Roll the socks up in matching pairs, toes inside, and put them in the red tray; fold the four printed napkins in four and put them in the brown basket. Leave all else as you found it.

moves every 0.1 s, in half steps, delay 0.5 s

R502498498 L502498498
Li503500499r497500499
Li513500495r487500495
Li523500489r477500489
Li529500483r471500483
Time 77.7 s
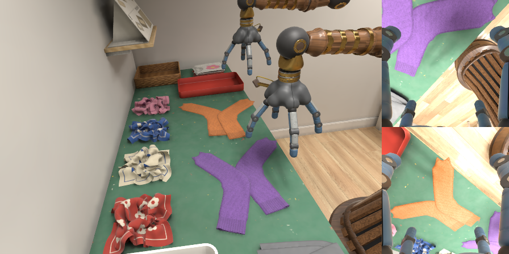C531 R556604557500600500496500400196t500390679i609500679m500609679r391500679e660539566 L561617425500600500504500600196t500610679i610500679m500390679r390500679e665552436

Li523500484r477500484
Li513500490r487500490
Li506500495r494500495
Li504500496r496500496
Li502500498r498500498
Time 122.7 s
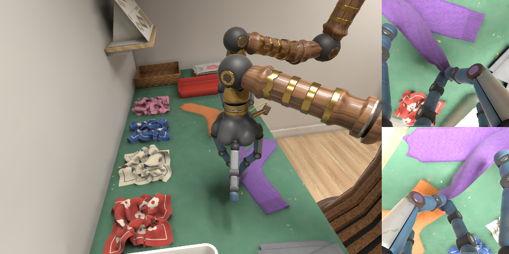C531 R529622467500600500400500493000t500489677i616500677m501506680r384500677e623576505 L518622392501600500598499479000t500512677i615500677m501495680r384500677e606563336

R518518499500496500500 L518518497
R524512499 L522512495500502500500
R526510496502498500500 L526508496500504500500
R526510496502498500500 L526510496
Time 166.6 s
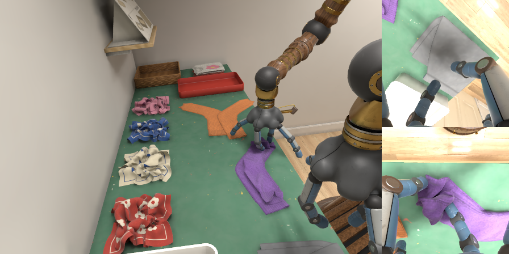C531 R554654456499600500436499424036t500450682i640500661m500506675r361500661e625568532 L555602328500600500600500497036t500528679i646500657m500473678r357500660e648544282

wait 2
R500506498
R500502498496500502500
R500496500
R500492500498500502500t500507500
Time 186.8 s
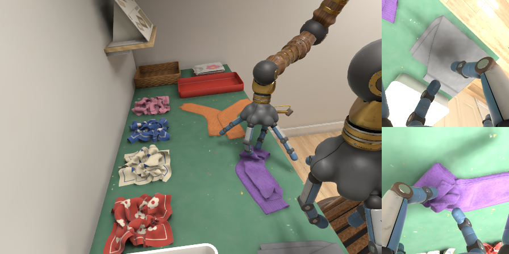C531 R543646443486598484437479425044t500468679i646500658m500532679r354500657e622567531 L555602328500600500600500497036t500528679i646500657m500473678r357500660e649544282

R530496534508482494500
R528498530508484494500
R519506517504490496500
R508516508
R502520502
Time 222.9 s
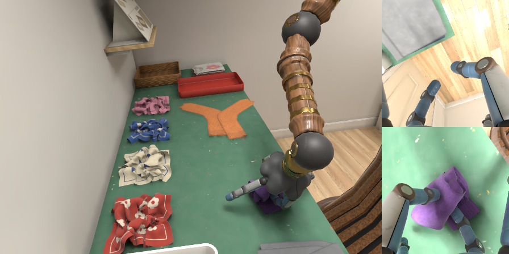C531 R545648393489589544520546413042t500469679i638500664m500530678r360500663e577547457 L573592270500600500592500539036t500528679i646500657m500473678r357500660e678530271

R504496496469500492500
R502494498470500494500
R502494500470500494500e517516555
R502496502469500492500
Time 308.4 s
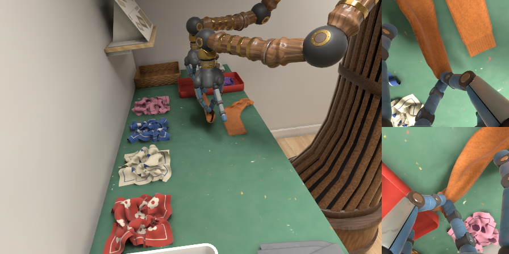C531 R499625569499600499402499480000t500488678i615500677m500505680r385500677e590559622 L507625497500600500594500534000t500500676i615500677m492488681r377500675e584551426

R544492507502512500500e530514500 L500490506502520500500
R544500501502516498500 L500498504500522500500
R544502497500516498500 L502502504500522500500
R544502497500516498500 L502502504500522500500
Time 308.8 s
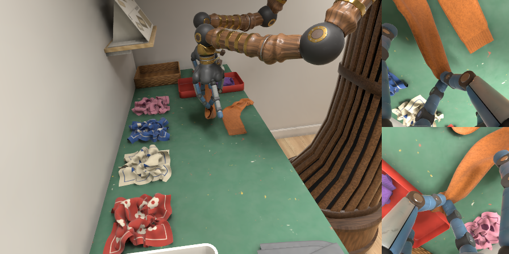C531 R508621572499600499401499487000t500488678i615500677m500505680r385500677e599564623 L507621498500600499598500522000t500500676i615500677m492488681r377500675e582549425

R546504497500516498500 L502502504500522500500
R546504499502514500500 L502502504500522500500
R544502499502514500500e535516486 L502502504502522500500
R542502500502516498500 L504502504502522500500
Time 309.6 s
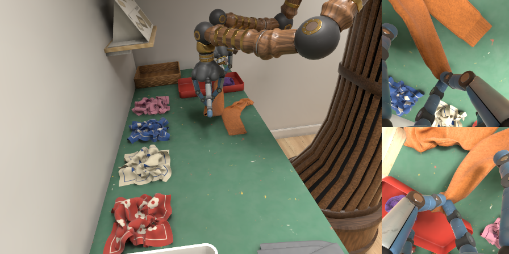C531 R527621573499600500400499509000t500488678i615500677m501505680r385500677e619573617 L507621501500600500599500489000t500500675i615500677m492488681r377500675e578545424

R514520495500504500500 L514520495500508500500e500500498
R514518497 L514518495500508500500
R518514495500502500500 L518514495500508500500
R524512493 L524512495500508500500
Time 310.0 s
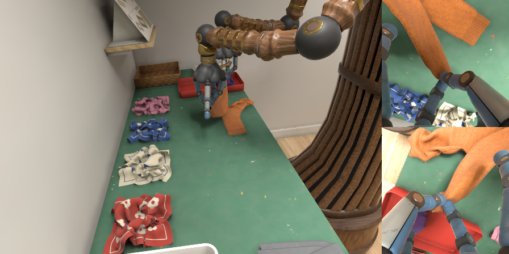C531 R531624572500600500401500515000t500488678i615500677m501505680r385500677e625576614 L508624500500600500598500478000t500500675i615500677m492488681r377500675e579546424

R526510493500502500500 L526510493500508500500
R526510493 L526510493500506500500
R526510493500502500500e511496509 L524510491500506500500
R524510493500504500500e505494520 L524510493500508500500
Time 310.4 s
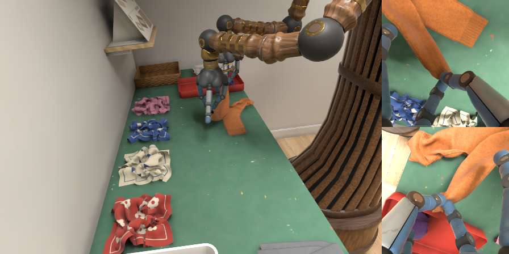C531 R534629571500600500402500517000t500488678i615500677m501505680r385500677e628577613 L511629500500600500596500472000t500500675i615500677m492489681r377500675e580547422

R524510495e503492524 L524510493500508500500
R524510495500502498500e503494522 L524510493500506498500
R516506495 L516504497
hold
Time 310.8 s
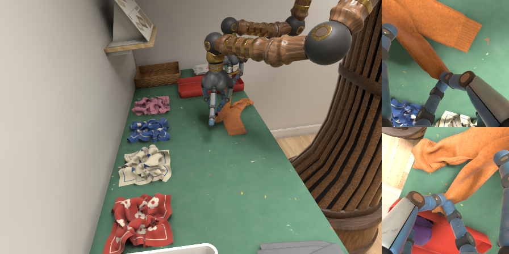C531 R539631569500600500402500519000t500488678i615500677m501505680r385500677e632576615 L516631498500600500594500467000t500500675i615500677m492489681r377500675e584549420

L502500500
hold
hold
R504498500
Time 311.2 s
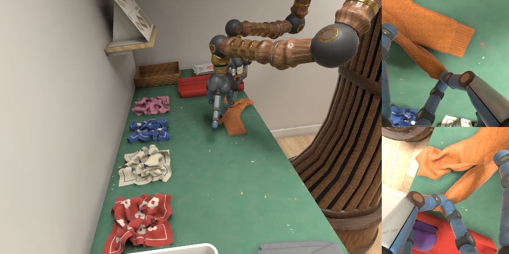C531 R543634568500600500402500521000t500488678i615500677m501505680r385500677e633575620 L520633497500600500593500463000t500500675i615500677m492489681r377500675e587550418

hold
hold
hold
hold
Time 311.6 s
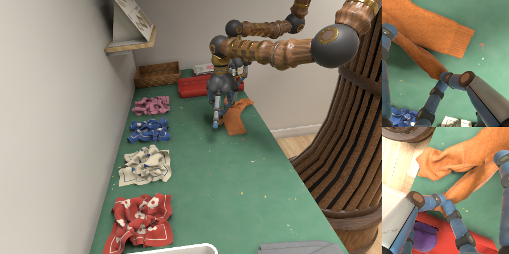C531 R543634568500600500402500521000t500488678i615500677m501505680r385500677e633575619 L520634497501600500593499463000t500500675i615500677m492489681r377500675e587550418

L504500498500502502500
R510504495500502502500e498496508 L512504495500504502500
R518510493e499492520 L520510495500508500500
R522512493500504500500e499492520 L524514495500510500500
R522512493e497492518 L524514495500508500500
R520514491500504500500e497492518 L524514495500508500500
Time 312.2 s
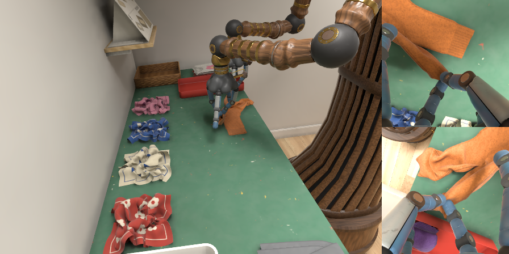C531 R544634568500600500402500521000t500488678i615500677m501505680r385500677e634575619 L520634497500600500593500463000t500500675i615500677m492489681r377500675e587550417

R520514491e497492518 L524514493500510500500
R520512493498504500500e497492518 L526514493500510500500
R522512491498504500500e495492516 L524514495500508500500
R522512491e493492516 L524514495500508500500
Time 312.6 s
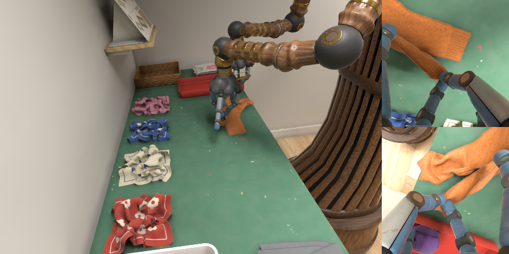C531 R547636567500600500403500523000t500488678i615500677m501505680r385500677e634573624 L524636496500600500591500458000t500500675i615500677m492489681r377500675e590551415

R520512491500502500500e493492514 L524514493500510500500
R518514495500504500500e493492512 L522516495500508500500
R516516495500504500500e493490514 L516516493500508500500
R514516495498504500500e491492513 L516516495500508498500
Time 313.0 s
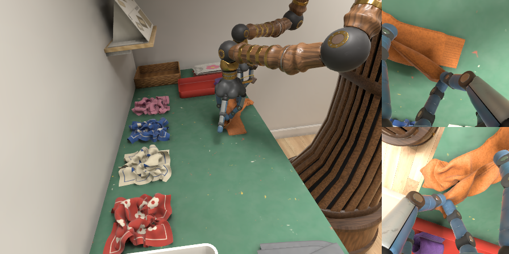C531 R551639565500600500403500526000t500488678i615500677m501505680r385500677e634571629 L529640494500600500587500452000t500499675i615500677m491489681r377500675e593552413

R516516495e491492513 L516516495500506500500
R516516497500504500500e489492513 L516518495500506500500
R516516497500504500500e491492511 L516518495500508500500
R514518495500504500500e496496504 L518518495500508500500
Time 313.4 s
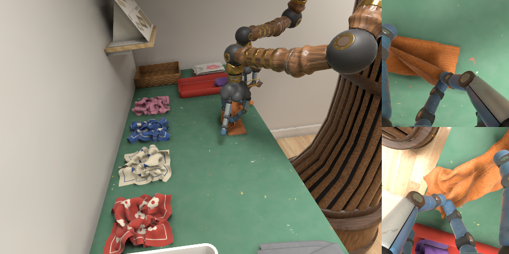C531 R555643563500600500404499528000t500488678i615500677m501505680r385500677e633569633 L534643493500600500584500446000t500499675i615500677m491489681r377500675e595553411

R514516495 L518518495500508500500
R516516495498502500500 L516516495500506500500
R514516495498504500500 L516516495500506500500
L510510497
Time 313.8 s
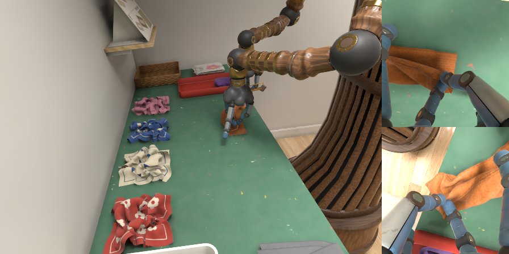C531 R557646562500600500405500531000t500488678i615500677m501505680r385500677e631567636 L536647492500600500581500442000t500498675i615500677m491489680r377500675e597553410

R504502500
hold
hold
hold
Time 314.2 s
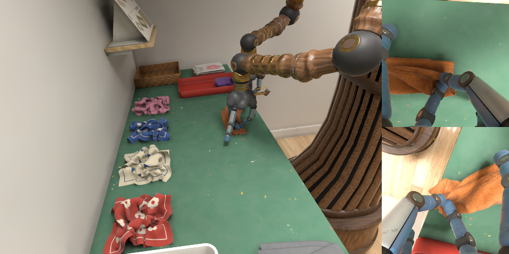C531 R560651561499600500406500533000t500488678i615500677m501505680r385500677e632567636 L540652491500600500578500437000t500498675i615500677m491489680r377500675e599554409

hold
hold
R502498500 Lm506545462r497500498
R502496500t500509494i505500498m499483488r495500498 L502496500t500485488i505500498m505538470r492500495
Rt500496498i516500491m499503495r482500491 Lt500507500i518500491m505515487r484500489
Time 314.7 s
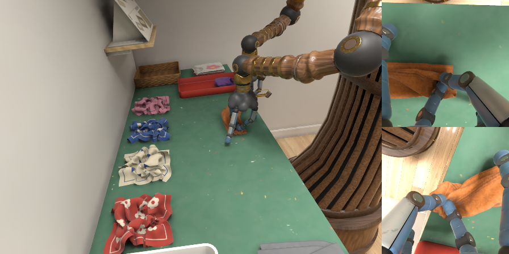C531 R561651561500600499406500534000t500488678i615500677m501505680r385500677e632567636 L540653491500600500577500436000t500498675i615500677m491489680r377500675e599554409

R502496500t500484500i524500485m499522499r481500489 L502496498t500521504i524500486m511486500r483500488
R502496500t500481502i521500486m499530502r481500488 L502496498t500530509i521500487m511465512r482500486
R502496498t500485502i514500490m500525503r486500490 L502496500t500525509i515500488m513469513
R502496498i508500494m500512501r489500491 L502496500t500519505i509500493m510479508
R502496500i505500496m500503500 L500496500m503492502r496500496
R502496500 L500496500t500506501
R504494500 L502494498
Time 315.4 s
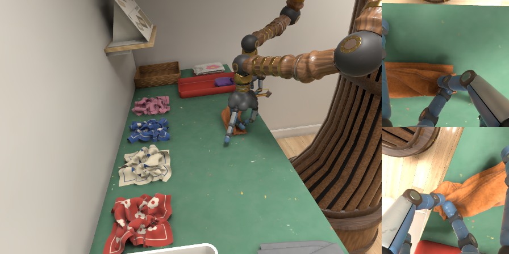C531 R561651561500600499406500534016t500478677i634500667m500514677r368500668e632567637 L540652491500600500577500436000t500501670i634500667m486502667r365500667e599554409

R508482500502492500500i501500499 L502480492r496500496
R512468499502482500500 L501468486r497500497
R512462499500480500500 L501464482
R512464499500480500500 L503464482
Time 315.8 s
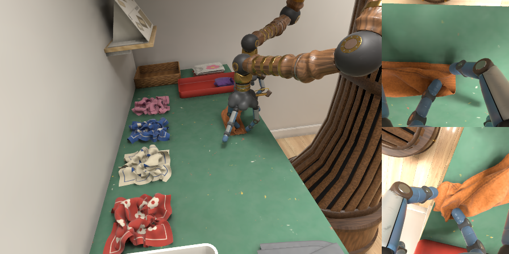C531 R561650561500600499406500534045t500468679i645500659m500532679r355500659e632567637 L540651491500600500577500436033t500526679i646500657m499474679r356500659e599554409

R512464499500480500500 L503462484r497500497
R514464499500480500500 L501462484e495482478
R514462499500480498500 L501464482r497500497
R512466499500480498500 L501466484r497500497
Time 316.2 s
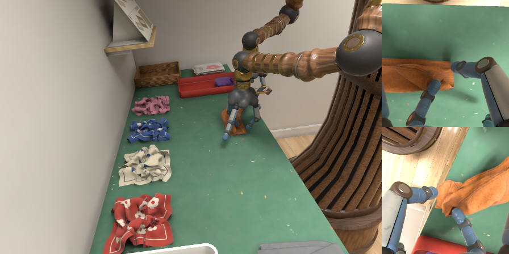C531 R562645561500600500403500526045t500468679i646500658m500532679r354500658e631564640 L540647489500600500577500436035t500527679i646500657m500473679r358500661e599552406

R508480500500488500500 L501478490r497500497
Lr497500497
Lr497500497
Lr497500497
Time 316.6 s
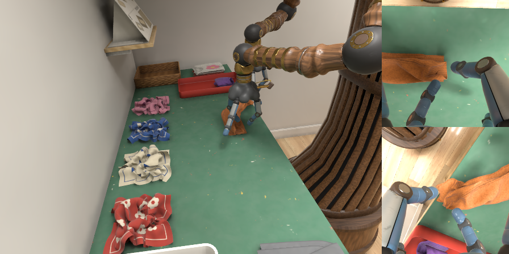C531 R565637561499600500401499510045t500468679i646500657m500532679r354500658e628561645 L540639485500600500577500436035t500527679i646500657m500473679r359500662e599548401

Lr496500496 B499500500
R502498500 B490500500
Lr494500495 B475500500
B461500500
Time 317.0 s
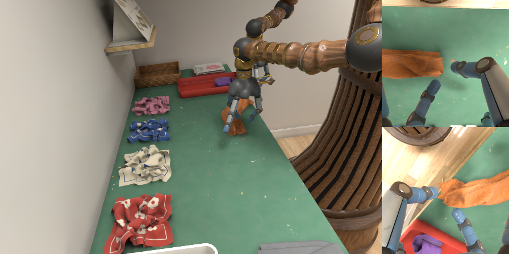C531 R566634561500600500400500503045t500468679i646500657m500532679r354500658e627560646 L540635483500600500577500436035t500527679i646500657m500473679r362500664e599547399

B455500500
Lr495500496 B457500500
Lr495500496 B468500500
Lr495500496 B485500500
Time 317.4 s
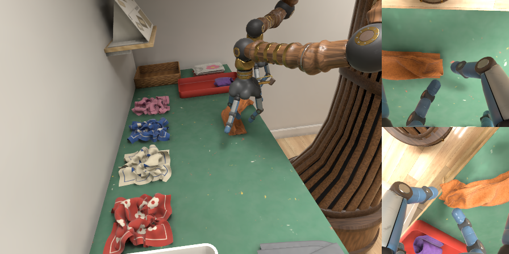C531 R570634561501600500400501503045t500468679i646500657m500532679r354500658e632560646 L544636484501600500577499436035t500527679i646500657m500473679r363500665e604547400

Lr496500496
Lr497500497
hold
hold
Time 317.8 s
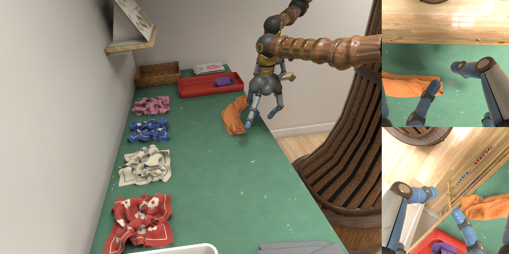C531 R590633563499600500400499503045t500468679i646500657m500532679r354500658e649560648 L565634485499600500577500436035t500527679i646500657m500473679r358500662e622547401

hold
hold
hold
hold
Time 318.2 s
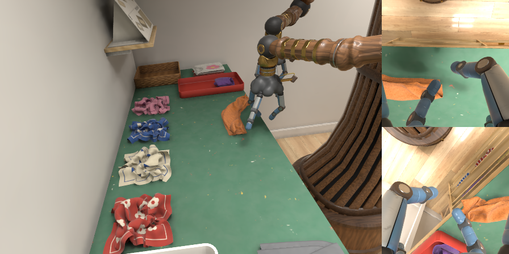C531 R587634563500600500400500503045t500468679i646500657m500532679r354500658e649560647 L562636485501600500577499436035t500527679i646500657m500473679r355500658e622547401

hold
R494506500500492506500 L504486466500490500500
R488514501503484514500 L510474431500482500500
R486516499503482516500 L511468415500480500500
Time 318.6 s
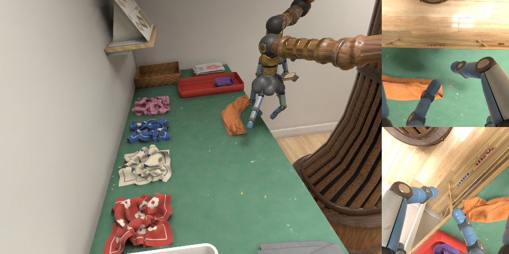C531 R590634563500600500400500503045t500468679i646500657m500532679r354500658e650560648 L564635485500600500577500436035t500527679i646500657m500473679r354500658e623547401

R484516499501482516500 L509470417500478500500
R482518501501482516500 L507472419500478500500
R482518501503482514500 L508472421500480500500e540480458
R482518501503484514500 L507472419500478498500
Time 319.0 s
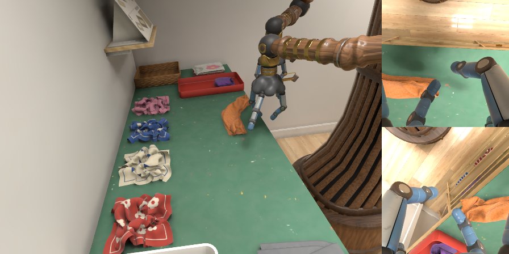C531 R587636563495600501400495497045t500468679i646500657m500532679r354500658e648558649 L564632478500600500581500442035t500527679i646500657m500473679r354500658e627546396

R484518503501482516500 L507470419500478498500
R484518503501482516500 L508470421498480500500
R484516503501482516500 L508470421498480500500
R484516503501482516500 L507470419500478500500
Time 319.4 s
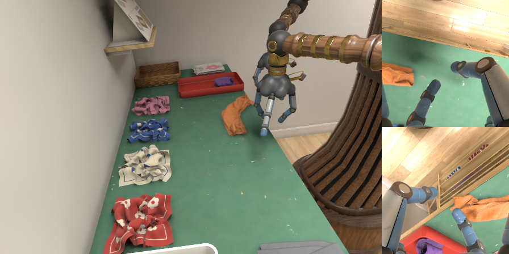C531 R582640563484599501403484483045t500468679i646500657m500532679r354500658e646556651 L565626460499600500590501456035t500527679i646500657m500473679r354500658e638543386

R482518503503482516500 L507470419500478500500e538478472
R482518503503482514500 L508472421500480498500
R482518503501484514500 L508472421500480498500
R482518503501482516500 L508470421498478500500
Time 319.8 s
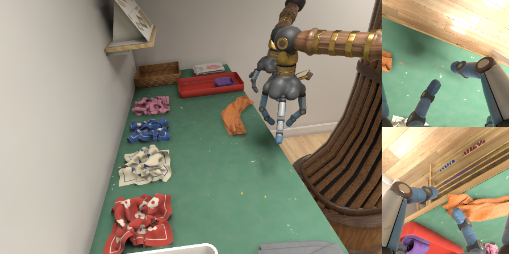C531 R578644563473596500408474470045t500468679i646500657m500532679r354500658e644553654 L566620442500600500596500471035t500527679i646500657m500473679r354500658e648539378

R484518503501482516500 L510470421498478500500
R492514500501488510500 L514474425500480500500
R498512498498494506500 L516480431500482500500e533482484
R500510498498494506500 L518482433498482500500
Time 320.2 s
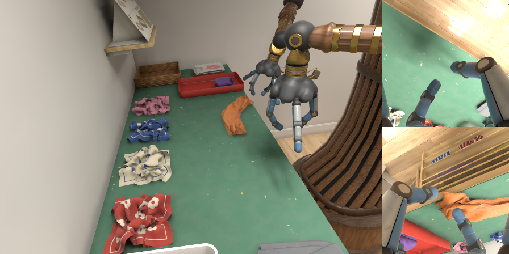C531 R573648564463593497416465457045t500468679i646500657m500532679r354500658e642551655 L567614424500600501599500487035t500527679i646500657m500473679r354500658e658535372

R498512498498494506500 L518480435498482500500
R500514498498494504500 L518480435500482500500
R500512498498496504500 L518480433500482500500
R500510498498496506500 L518480433500482500500
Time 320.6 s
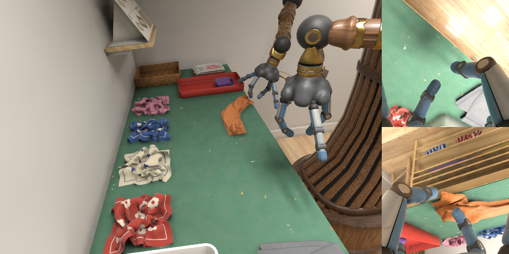C531 R570652563456589494424459449045t500468679i646500657m500532679r354500658e641550656 L570608407500600501600500503035t500527679i646500657m500473679r354500658e667532369

R498512498498494506500 L518480435500482500500e522482491
R500512498498494504500 L518480435498482498500
R500510498500494504500 L517482439498484500500
R500506500 L510488463500490500500
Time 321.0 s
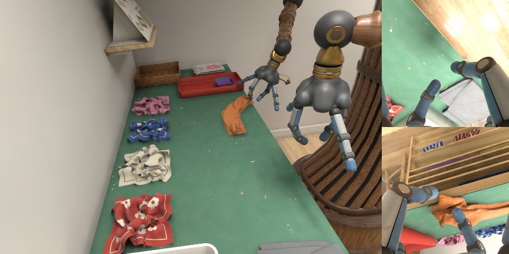C531 R570654563453588491428456447045t500468679i646500657m500532679r354500658e642551656 L573604392500600500599500517035t500527679i646500657m500473679r354500658e675529367

L505494490
hold
L502498504498500500500
hold
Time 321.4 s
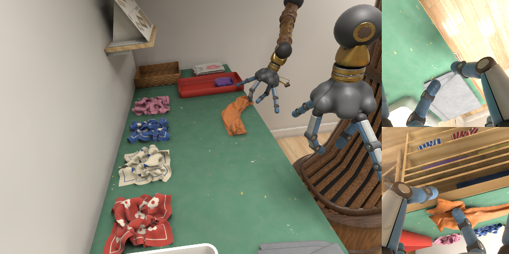C531 R569657562450586489432453444045t500468679i646500657m500532679r354500658e642551655 L577600377500600500595500530035t500527679i646500657m500473679r354500658e680526365

R502500502 L502498502
hold
R502500502
R502500504 L502496504
